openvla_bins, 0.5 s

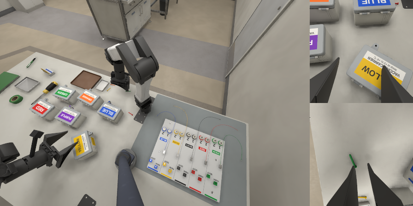R -181 -96 714, -17 63 76, -4 77 -64, 22. L -399 165 502, 36 -18 92, 79 59 -19, 75. Camera 627, 0 -48 -88

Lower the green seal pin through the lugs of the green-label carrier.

123 128 134 133 182 89 76 128 128 128 128 128 128 255
